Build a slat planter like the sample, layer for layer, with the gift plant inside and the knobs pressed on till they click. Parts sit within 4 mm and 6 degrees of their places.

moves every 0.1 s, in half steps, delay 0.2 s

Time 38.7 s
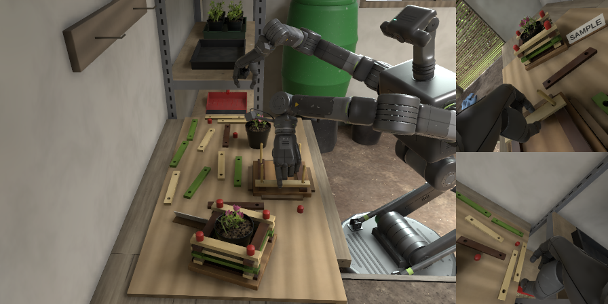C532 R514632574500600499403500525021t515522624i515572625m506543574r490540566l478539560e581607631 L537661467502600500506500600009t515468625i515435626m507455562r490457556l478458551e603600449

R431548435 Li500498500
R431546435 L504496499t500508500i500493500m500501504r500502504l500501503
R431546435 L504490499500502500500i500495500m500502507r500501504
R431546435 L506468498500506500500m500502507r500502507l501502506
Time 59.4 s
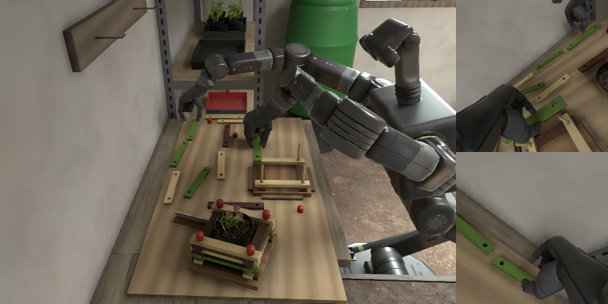C532 R464657561500600500400500506021t515522625i515572626m507544574r490540566l479539560e564609586 L522638486500600500600500495008t515469624i515438626m506456563r490459556l478459551e563585406

L501498497
hold
R504502499t501502500i500499500 L504502499
R504522499t501506499i501494499r500500499l500500499 L502522499498500501500e495504504
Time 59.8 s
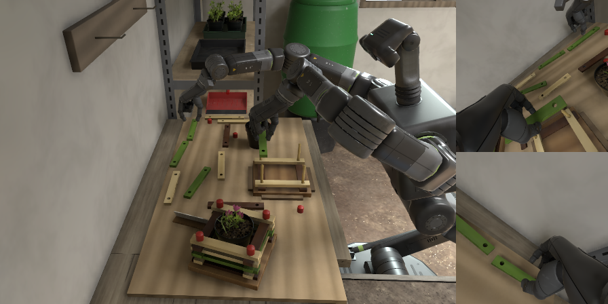C532 R464657561500600500400500506021t515522625i515572626m507544574r490540566l479539560e564609586 L525634484501600500600499495008t515469624i515438626m506455563r490457556l478458551e565583404

R504546499t500501500i500498500r500501500l500499500 L499544498496500501500e489510506
R502554499 L499544498
R502544499 L502532499
R504524499 L502520499
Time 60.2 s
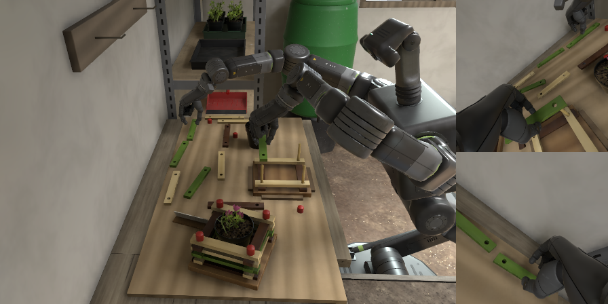C532 R464662561500600500400500506016t515526624i516568625m507544574r490540566l479539559e564611586 L525639484500600499600499495008t515469624i515438626m506455563r490457556l478458551e564584405

Rl500501500 L504514499
Rr500499500 L502508499
hold
hold
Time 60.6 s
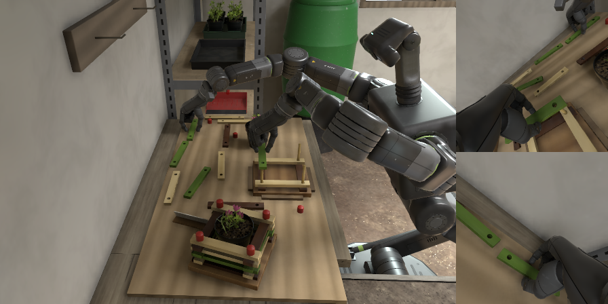C532 R464668561500600500400500506018t515524625i515569625m507544574r490541566l479538560e563614587 L525644484500600498600500495008t515469624i515438626m506455563r490457556l478458551e563586405

hold
R502500499t501505500i500495500 L501516497
R502498499t500505500 L501536497
Rt500506500i500494500 L501550497
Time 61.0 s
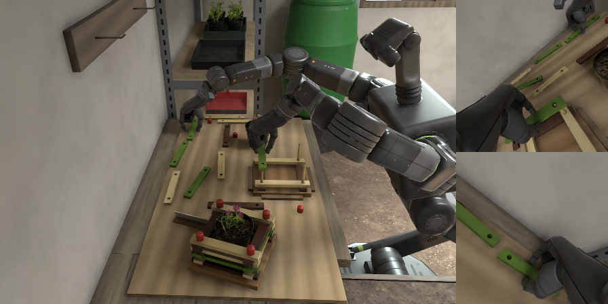C532 R464668561500600500400500506018t515524625i515570626m507544574r490540566l478539560e563614587 L525645484500600498600500495008t515469624i515438626m506455563r490457556l478458551e563587405

R504498499t500505500i500493500 L504550499e487518507
R504500499t500505500i501493500 L504542499
R504502499t500505499i501491499 L504530499
Ri501492498 L502514499
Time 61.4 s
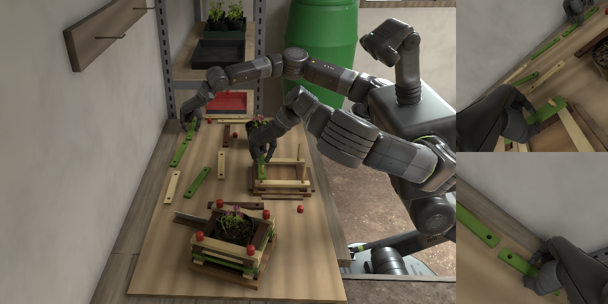C532 R464668561500600500400500506010t515530625i515566626m507544574r490540566l478539560e563614587 L525655484501600499600499495008t515469624i515438626m506455563r490457556l478458551e560591406

Rt501510497i502486496m500500498r500501498l501500498 L502504499
Rt501516495i503481493m500500497r500500497
Rt501517494i503481493m500500497r500500497l501500497
Rt502518494i504480493m500500497r500500497
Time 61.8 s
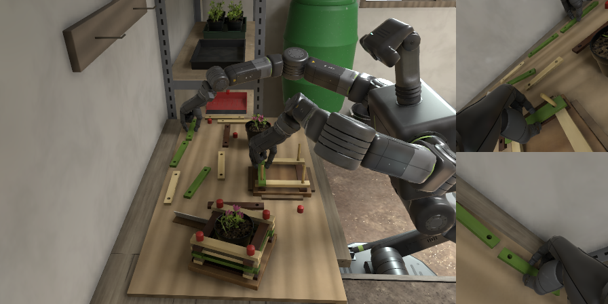C532 R464668561499600500400499506008t515531625i515564626m507544573r490540566l479539559e563614587 L525659484500600499600500495008t515469624i515438626m506455563r490457556l478458551e559592406

Rm500500497r500500497l500500498
Rt502517495i503481494m500500497r500500497l500500498 Lt501487496i502513496
Rm500500497r500500497l500500498 Lt501496499i501505499
R505498496 L501498497t500501500i500499500
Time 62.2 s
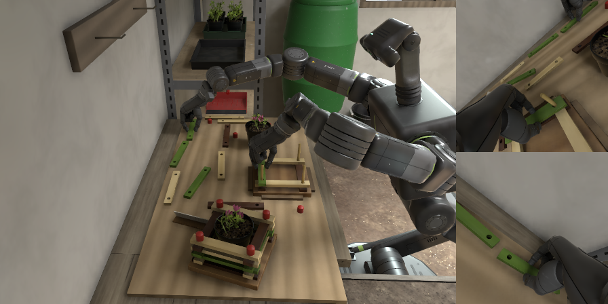C532 R464668561499600500400499506007t515532624i516563626m507544570r490540562l479539556e563614587 L525659484500600499600500495008t515469624i515438626m506455563r490457556l478458551e559592406

R512472492m500500497r500501497l500501498 Lt500501500i500499500
R523444481 Lt500502500i500498500
R544428461m500500497l500501498 Lt500502500i500498500
R562436442e526450512 Lt500505500i499494500m500501502r500501501l500501501
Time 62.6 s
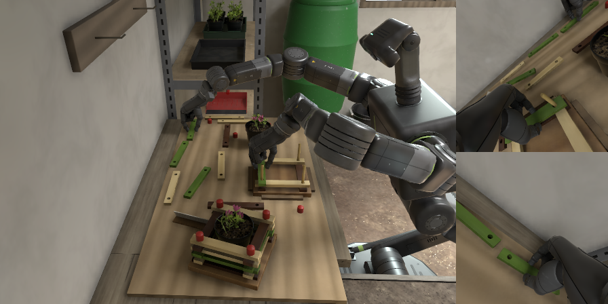C532 R465667561500600500400500506007t515532624i515563626m507544566r490540559l479540554e564613587 L525659484500600498600499495011t515471625i515436626m506455563r490457556l478458551e559592406

R572444432m500501498r500501499l500501498 L502496499t500506500i500493500m500499504r500501502l500500503
R575448429 L497492499m500500505r500502506l500501504
R575450429 L482476498501504502500m500500506r500501504l501503504
R575450429r499501499 L463460496501508502500m500501505l501502505
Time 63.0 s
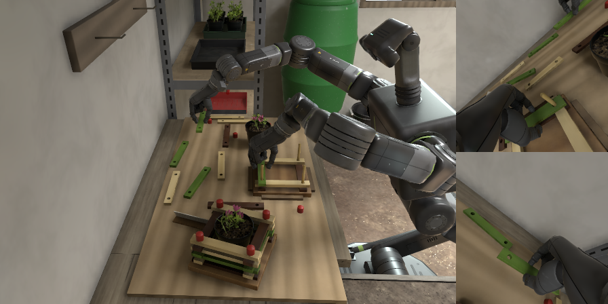C532 R474654552499600500400499506007t515532625i515563626m507544563r490541557l478541552e569603590 L525659484500600498600500495016t515475625i515432626m506455564r490458556l478459552e559592406

R575452429 L432472494500514500500m500501505r500502503e498508494
R576452427 L404494494502518499500m500501504r500502503e488526496
R576458427 L391508492502520499500m500500502r500501503l500500502e480538503
R576464427 L388512491503520501500m500500501e477542508
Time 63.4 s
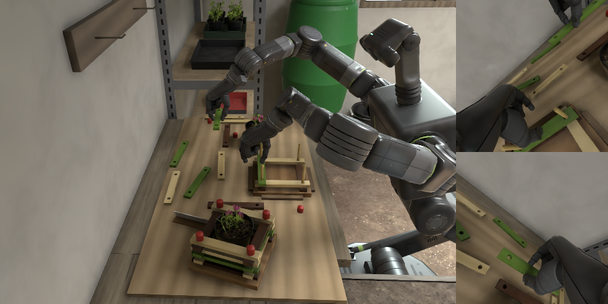C532 R492643535499600500400499506008t515532625i515563626m507545562r490542556l478542551e574595591 L516653484500600498599500489021t515478625i515428626m506456572r490460562l478461558e560592405

R581466424 L387510491501520502500r500499501e475542519
R581472424 L394508493501520502500r500499501e474542528
R581478424 L409506496501518502500r500499501l501500500
R581482423e503458454 L426506494503514501500
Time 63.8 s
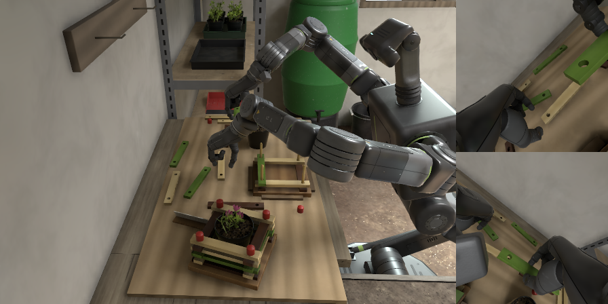C532 R509635520499600500400499506008t515532625i515563626m507545562r490542556l478542551e576586587 L492655482501600499597499475021t515478625i515428626m507456574r490461565l478461560e555600407

R581488423 L459504498r500500501
R583492422 L487500498501502502500
R583496424
R581496424
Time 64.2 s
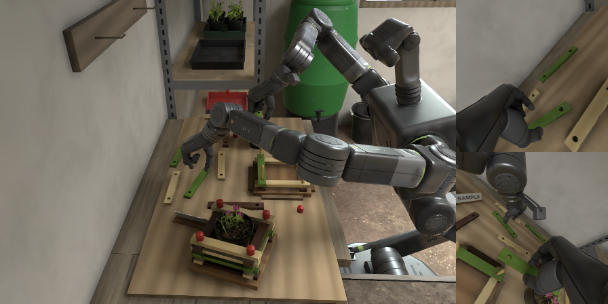C532 R526632503499600500400499506008t515532625i515563626m507545562r490542556l478542551e577578578 L476657481501600500594499465021t515478625i515428626m507456574r490460566l479461560e551607412

R581498424e493480432
R578500428t503518494r500501500e487490433
R565508439
R548516455
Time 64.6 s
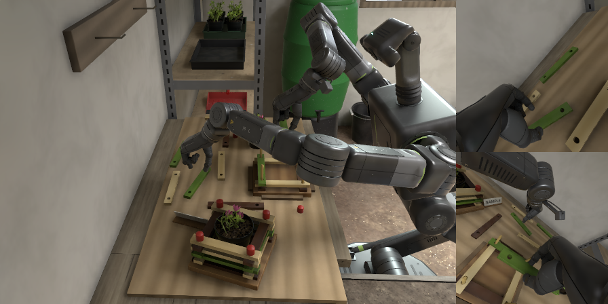C532 R544631487499600500400499506008t515532625i515563626m507545562r490542556l478542551e577571564 L476657481500600500594500465021t515478625i515428626m507456574r490460566l479461560e551607412

R528512477
hold
hold
R501498502499500498500
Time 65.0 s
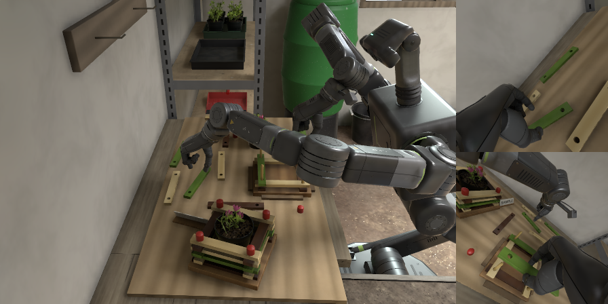C532 R555634477500600500400500506008t516532624i515563626m507545562r490543556l478542551e576570554 L476657481500600500594500465021t515478625i515428626m507456574r490460566l479461560e551607412

L503498501
hold
hold
R501500504 L503498503
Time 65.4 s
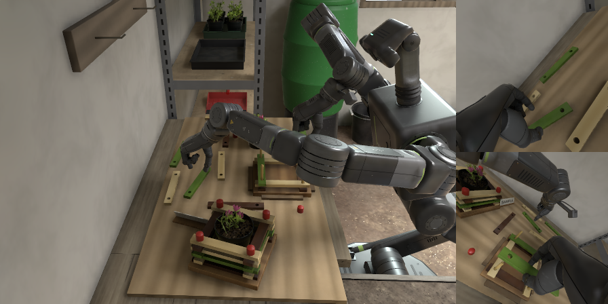C532 R555634477501600500400501506008t516532624i515563626m507545562r490543556l478542551e576570554 L476657481500600500594500465021t515478625i515428626m507456574r490460566l479461560e551607412

R502500506
L501496504
hold
hold
hold
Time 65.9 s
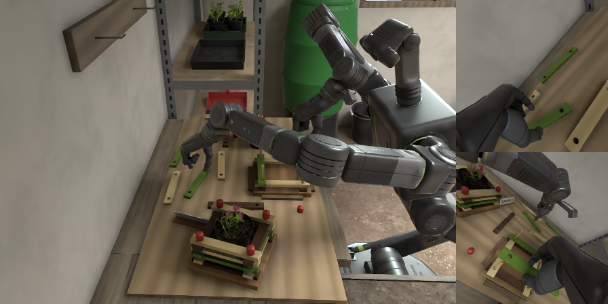C532 R555634478501600500400501506008t516532624i515563626m507545562r490543556l478542551e576570554 L476657481500600500594500465021t515478625i515428626m507456574r490460566l479461560e551607412

R502522499501498502500 L504524499t500497499i500504499
R501544497503496501500 L504548499t501492499i501509498m500500499r500500499l500500499
R499544498 L502556499t500497499i500504499m499500500r499500500
R500528500500498500500 L500542500t500493499i500507499m500500498r500500498l500500498
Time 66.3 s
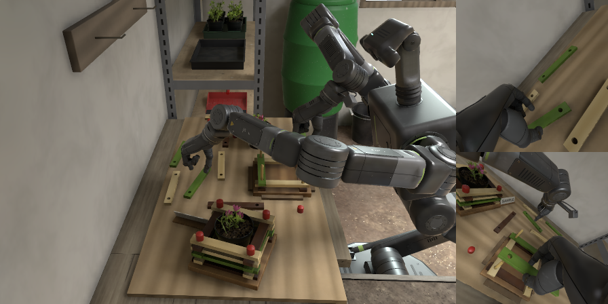C532 R555637478500600500400500505008t516532624i515563626m507545562r490543556l478542551e575570554 L477661481500600500594500465018t515476624i515430625m507456574r490460566l479461560e551608412

R504520501 L503524501t500503501i499496501m500500501r500500501l500500501e499508503
R505516502 Lt500504501r500500501l500500501
Lt500505501i499494501
R501504502 Li500496501
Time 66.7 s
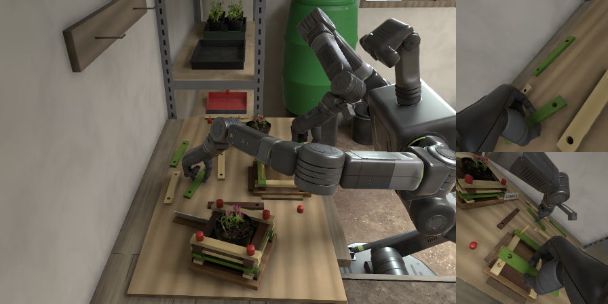C532 R555644477500600501400500503008t516532624i515563626m507545562r490543556l478542551e572573552 L476668481500600500594500465012t515473624i516434625m506456573r490460566l479461559e550612412

R500500500 Lt500503501i500495501
Lt499504501i499495501
Li499494501
hold
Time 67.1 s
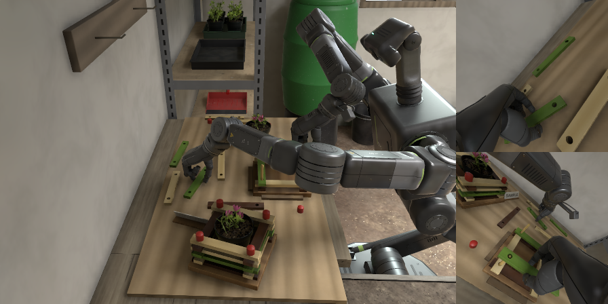C532 R555645477500600501400500504008t516532624i515563626m507545562r490543556l478542551e572573552 L476668481500600500594500465016t515475624i516432625m506456574r490460566l478461560e550612412

R503506501 Lt500495500i500504500
R503526501 L504500499i500505500
R502542499 L502498499t500494500i500506500
R502550499 L502498499t500494500i500507500
R503546501 L504500501t500495500i501507500
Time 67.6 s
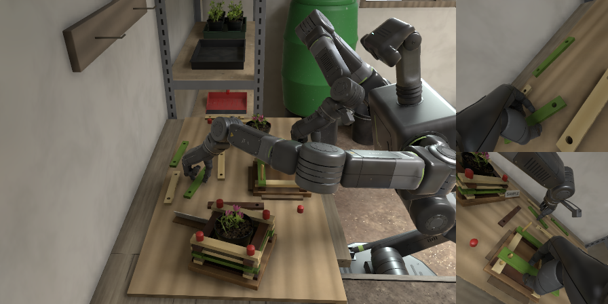C532 R555649478500600501400500504008t516532624i515563626m507545562r490543556l478542551e571574551 L476668481500600500594500465012t515472625i515432626m506456574r490460566l478461560e550612412

R503536501e491512486 L504502501t500499499i500505499
R503522501 Lt501494498i502510497m500500499r500500499l500500499
R503508501 L504504499t501487496i502516495m500500497r500500497l501500497
Lt501483494i503520493
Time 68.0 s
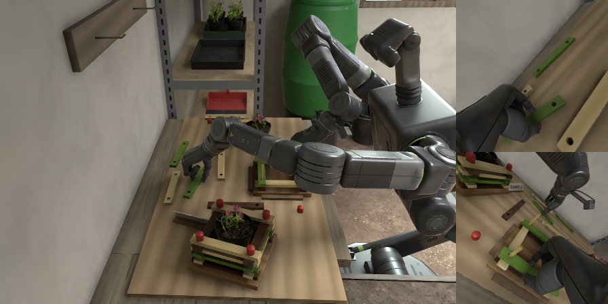C532 R555658477500600501400500504008t516532624i515563626m507545562r490543556l478542551e568577548 L476668481500600501594501465009t515469625i515435627m506456574r490460566l478461560e550612412

Lm500500497r500500497l501499497
Lm500500497r500500497
Lt502484495m500500497r500500497l500500498
Lm500500497r500500497l500500498
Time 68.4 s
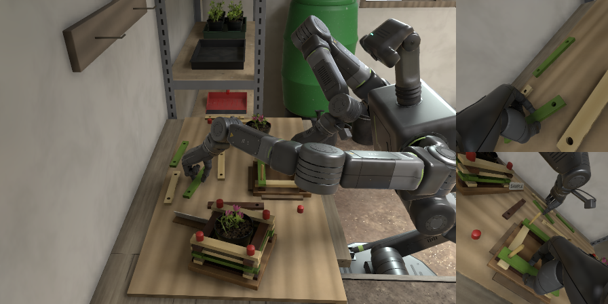C532 R555659478500600501400500503008t516532624i515563626m507545562r490543556l478542551e568578547 L476668481500600501594501465007t515468624i515436626m506456571r490460562l479460556e550612412

Rt500509497i501490497
R500498500t499500500i500499500 Lm500500497r500499497l500499498
Rt500499500i500501500
Rt500499500i500502500 Lm500500497l500499498
Rt501499500i500502500
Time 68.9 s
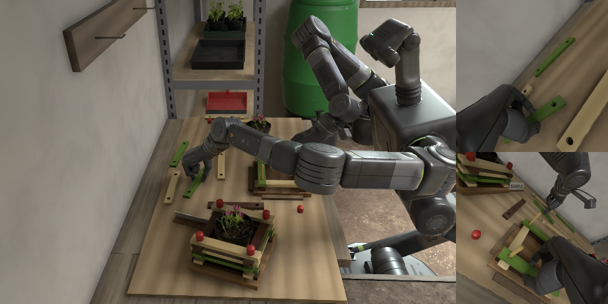C532 R555659477500600501400500504010t515530625i515564626m507545562r490543556l478542551e568578547 L476668481500600501594501465007t515468624i515436626m507456567r490460558l478459553e550612412

Rt501498500i500502500 Lm500499497r500499499l500499498
R503496501t500492500i500507500m500499504r500499504l500499503
Rt499493500i500507499
R498482505i500504499m500498507r500498507l501498506 Lr500499499
R491458512m499499507l500499504
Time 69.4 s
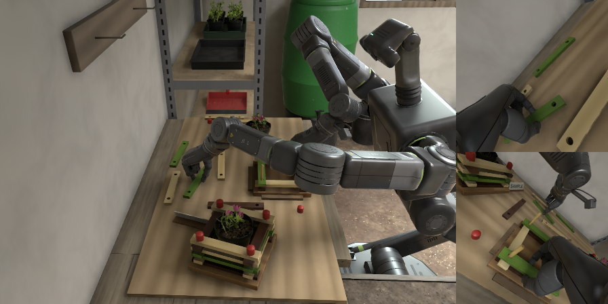C532 R555659477500600501400500504015t516527625i515568626m507545563r490543557l478541551e568578547 L476668481500600501594501465007t515468624i515436626m507455563r490459557l478458551e550612412

R476444528500498500500m499500506r500501503l500500503
R454446550500494500500m500500504r500500502l500500502
R440454566500492500500r500500502
R434458572500492500500m500500501e517516591
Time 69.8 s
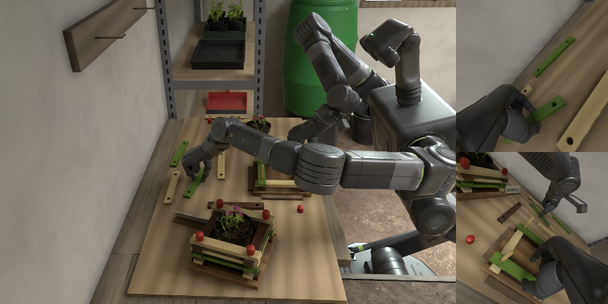C532 R553653479500600501400500503021t515522625i515572625m506543571r490541563l478540557e570576554 L476668481500600501594501465007t515468624i515436626m507455562r490458556l478458550e550612412

R434462570500492500500r500499501l501500501e520518582
R434464570499492503500
R432468571499494503500 L506484500
R432474571500494500500 L506454500500498500500
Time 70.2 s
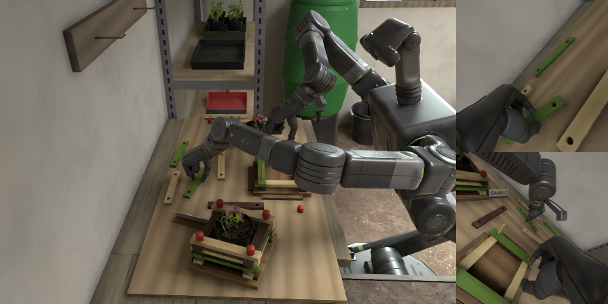C532 R540644493500600501400501498021t515522625i515572625m506543574r490541565l478539558e573579573 L476668481500600500594500465007t515468624i515437626m507455562r490458556l478458550e550612412

R432480573500492500500 L516422497500486500500
R432486573501492502500 L537410491500468500500e519438500
R431494575501492502500 L557418486498452501500e525428498
R431500575501492502500 L570444482498442501500e526436501
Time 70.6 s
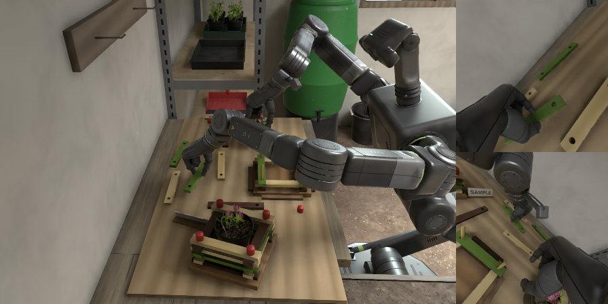C532 R524638508501600500400501492021t515522625i515572625m506543574r490540566l479539559e576586587 L477662481500600500594500467007t515468624i515437626m507455562r490458556l478458550e551608411

R430510573500492500500e501534527 L576466480499434498500e522446509
R428516572500492500500e499532522 L576476480499432498500e519454517
R432516571501492502500 L576474480500432500500e517458524
R434522572501492502500 L579480478499432498500e516462526
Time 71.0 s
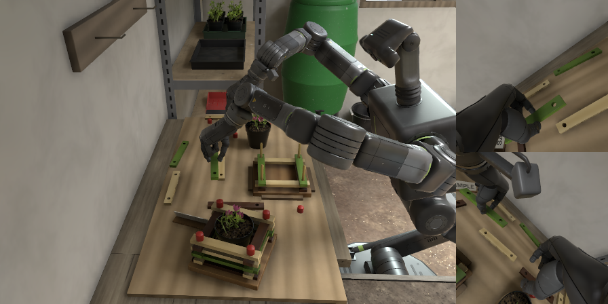C532 R507638526501600500401501486021t515522625i515572625m506543574r490540566l479540559e578594594 L491647478500600500600500510007t515468624i515437626m507455562r490458556l478458550e557594411

R438516564501494502500 L577476479499432498500e515464531
R449514554501494502500 L578476481499432498500e513470530
R466512535 L580478480499430498500e513472531
R486502514 L578476481499432498500e525458534
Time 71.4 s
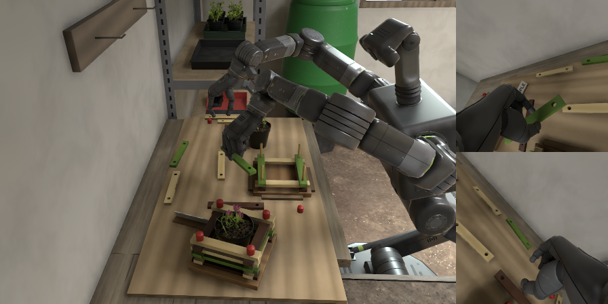C532 R492642541500600500402500480021t515522625i515572625m506543574r490540566l479540559e576600597 L507642474499600500583500556007t515468624i515437626m507455562r490458556l478458550e561584415

L577478479499432498500e528458530
L579476478499432498500e524468521
R503498497500500500500 L574480480499436498500e517480513
L560482483499446498500e522474515
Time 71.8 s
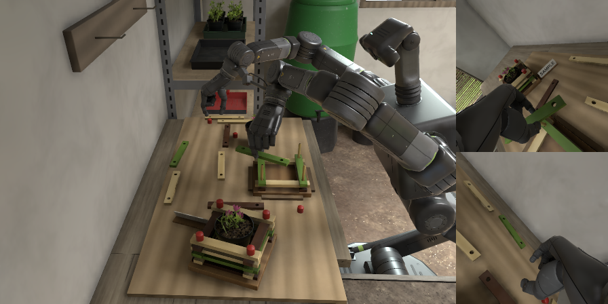C532 R487644546500600500402500478021t515522625i515572625m506543574r490540566l479540559e575602597 L523637470499600500545500589007t515468624i515437626m507455562r490458556l478458550e566576421

L540486488499464498500e524472515
L521492495501482497500e514486510
hold
hold
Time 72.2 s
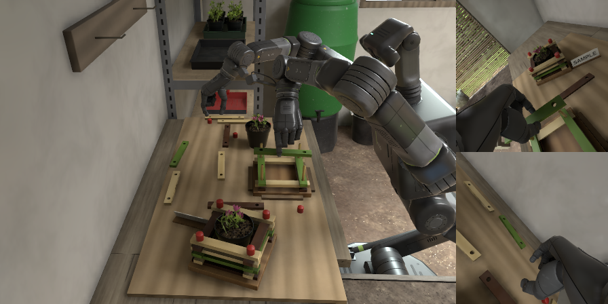C532 R487644546500600500402500478021t515522625i515572625m506543574r490540566l479540559e575602597 L535634467499600499510501599007t515468624i515437626m507455562r490458556l478458550e571570423

hold
hold
hold
R503494497 L503500497
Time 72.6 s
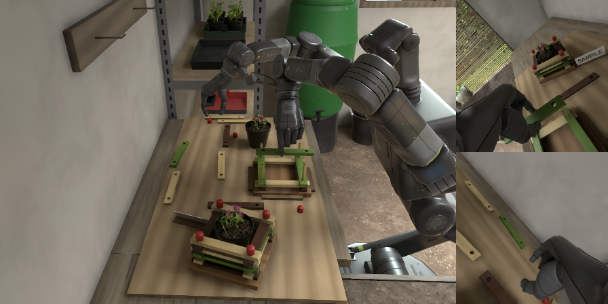C532 R487644546500600500402500478021t515522625i515572625m506543574r490540566l479540559e575602597 L536634467500600500505500600007t515468624i515437626m507455562r490458556l478458550e572570424

L502500495
R502496495
hold
hold
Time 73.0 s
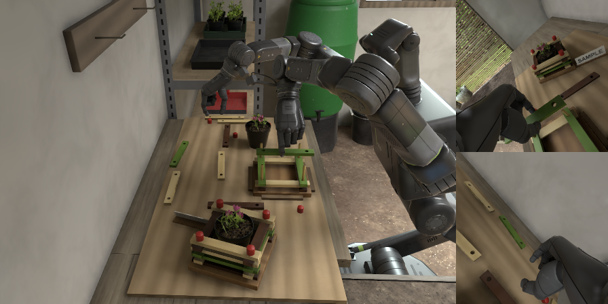C532 R487643546500600500402500478021t515522625i515572625m506543574r490540566l479540559e575602597 L537634466500600500506500600007t515468624i515437626m507455562r490458556l478458550e572570423

L500522500500502500500
L499544503
L498544501
L499528498
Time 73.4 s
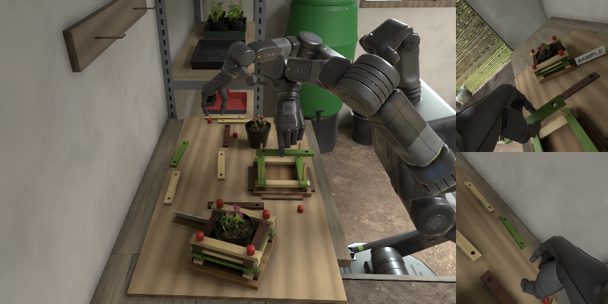C532 R487643546500600500402500478021t515522625i515572625m506543574r490540566l479540559e575602597 L537636466500600500506500600007t515468624i515437626m507455562r490458556l478458550e571570423

L503520497
L504516499
L502508499
L501502497
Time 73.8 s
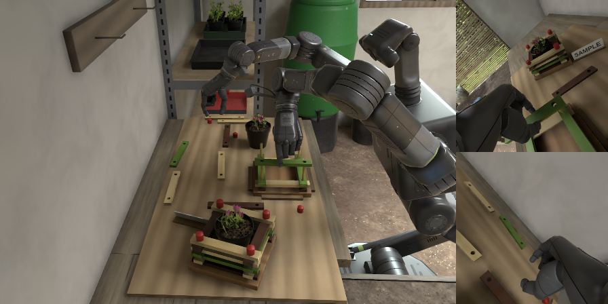C532 R487643546500600500402500478021t515522625i515572625m506543574r490540566l479540559e575602597 L536643467500600500506500600007t515468624i515437626m507455562r490458556l478458550e568573424

hold
hold
L502524499
L502550499
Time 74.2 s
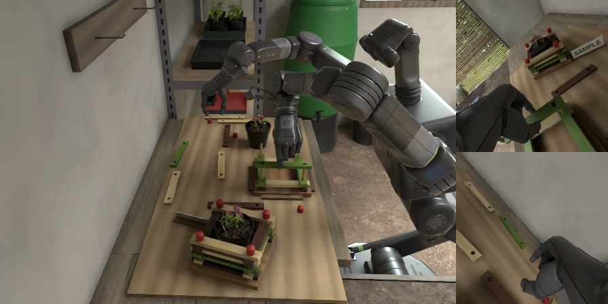C532 R487643546500600500402500478021t515522625i515572625m506543574r490540566l479540559e575602597 L536645467500600500506500600007t515468624i515437626m507455562r490458556l478458550e568574424

L501554497
L501542497
L504524499500500500500
hold
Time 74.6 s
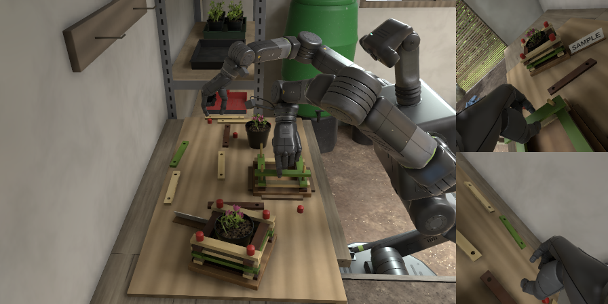C532 R487644546500600500402500478021t515522625i515572625m506543574r490540566l479540559e575602597 L536653467501600500506500600007t515468624i515437626m507455562r490458556l478458550e565577425

hold
hold
hold
hold
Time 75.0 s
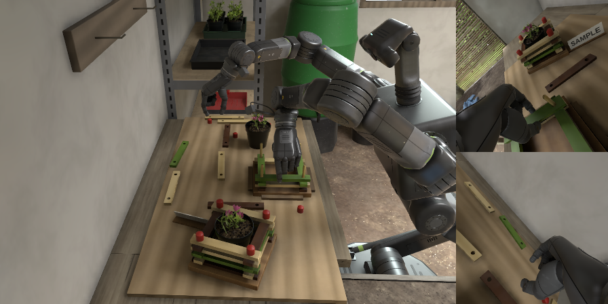C532 R487643546500600500402500478021t515522625i515572625m506543574r490540566l479540559e575602597 L536656467501600500506500600007t515468624i515437626m507455562r490458556l478458550e564578426

L499498498
hold
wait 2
R483506483500506500500 Lt501492498i502509498
R464514464500514500500 L501496497t500501500i500501500
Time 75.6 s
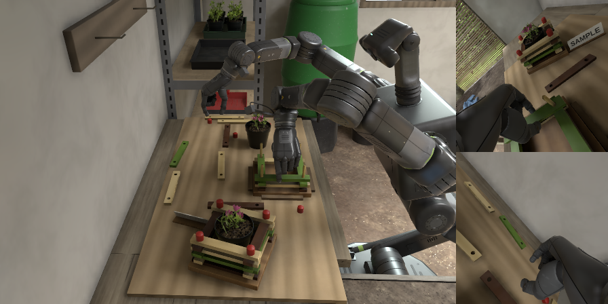C532 R487643546500600500402500478021t515522625i515572625m506543574r490540566l479540559e575602597 L536656467501600500506500600007t515468624i515437626m507455562r490458556l478458550e564578426

R448522448500520500500 Li500499500
R438526444500524500500 Lt500501500i500499500
R434526439500526500500 Lt500501500i500498500
R434526439501526502500 Lt500502500i500498500
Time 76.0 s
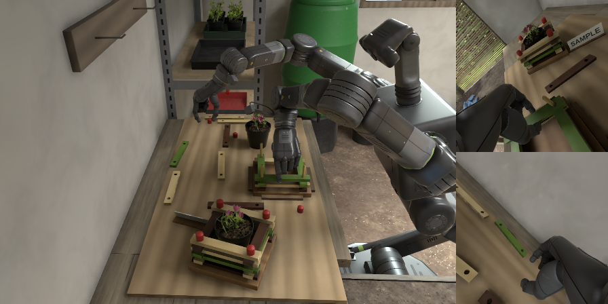C532 R480647540500600500401500487021t515522625i515572625m506543574r490540566l479540559e569602589 L536656467501600500506500600010t515470624i515435626m507455562r490458556l478458550e564578425

R436526438501526502500 L502496499t500508500i500493499m500501504r500500503l500501503
R436526440501524502500 L502490499i500494499m500502507r500501503e503494503
R445522447501520502500 L497466497500504500500m500502507r500502507l501502506e512486498
R459516462501516502500 L487442494500508500500i500499500m500500506l500501503e518480490
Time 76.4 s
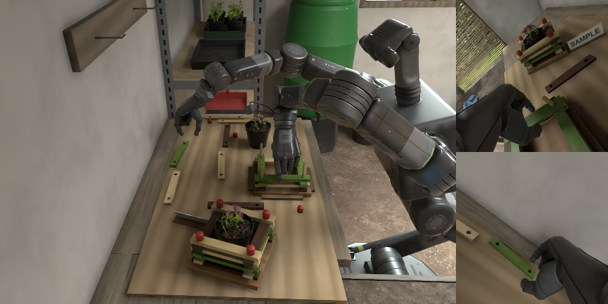C532 R464654525501600500400501508021t515522625i515572625m506543574r490540566l479540559e557605569 L536656467501600500506500600017t515475624i515430625m507456565r490458558l478459552e564578425

R478508480501510502500 L463434485500522500500m500500505r500500504l501502503
L434438477500538500500r500500502l501501503
R503500501 L415462469500548500500r500500502
L403482466500554500500r500500502
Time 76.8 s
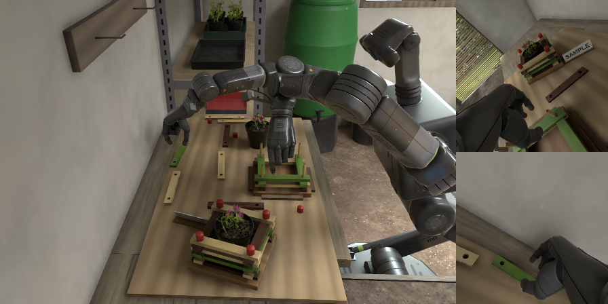C532 R456657518500600500402500518021t515522625i515572625m506543574r490540566l479540559e552610550 L530645464501600500519500598021t515478624i515428625m507457573r490460564l479461557e567574423

L400492463501556502500l500500501e492522458
L399492461501558502500e494522458
R504494501 L400492463499558503500e492528458
L401492465499558503500e487534462
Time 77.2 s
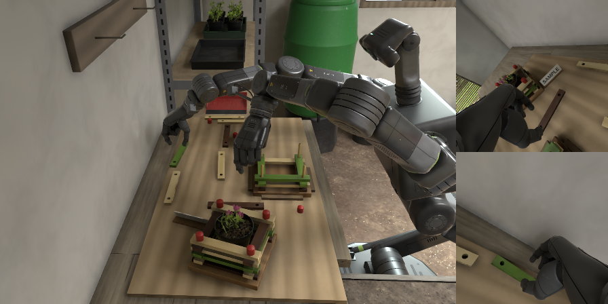C532 R456657518500600500402500518021t515522625i515572625m506543574r490540566l479540559e552610550 L511641458501600500551499586021t515478624i515428625m507457574r490460566l479461559e566578414

L399494466501558502500e485538465
L396492465503558501500e483542470
L398494464503558501500e478546480
L399494466501558504500
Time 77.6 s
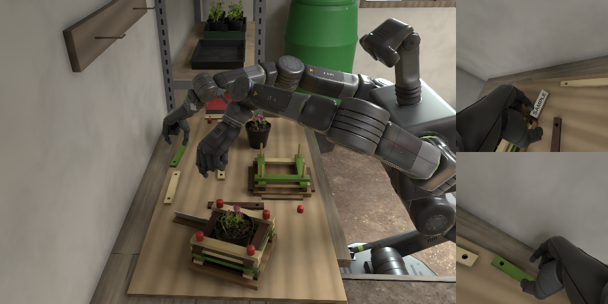C532 R456657518500600500402500518021t515522625i515572625m506543574r490540566l479540559e552610550 L490639450501600499582499557021t515478624i515428625m507457574r490460566l479461559e564584406

L397492466501558504500
L401494467501554504500
L423508474501544502500
L447522483501532502500
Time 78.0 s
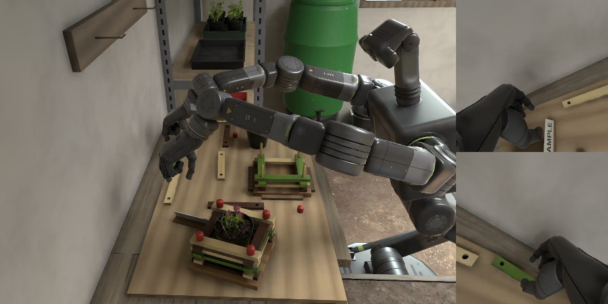C532 R456657518500600500402500518021t515522625i515572625m506543574r490540566l479540559e552610550 L465638441501600500599499513021t515478624i515428625m507457574r490460566l479461559e559594404

L475518494
hold
hold
L504498501501500502500
